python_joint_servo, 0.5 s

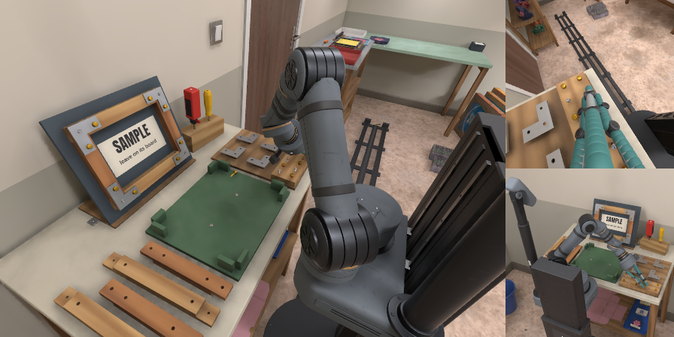R joints -73 122 37 112 -104 45 96, 283 -329 49, -18 -73 -65, -92 -10 37, 16. Torso joints 699. Base. Camera 124 487 582, 32 -72 -62, -89 -46 7
arm.servo_j([-1.278, 2.123, 0.644, 1.958, -1.823, 0.785, 1.680])
arm.gripper.move(0.016)
torso.move(0.699)
base.move(0.000, 0.000, 0.000)

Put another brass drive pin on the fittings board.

arm.servo_j([-1.282, 2.107, 0.639, 1.982, -1.833, 0.797, 1.706])
arm.gripper.move(0.014)
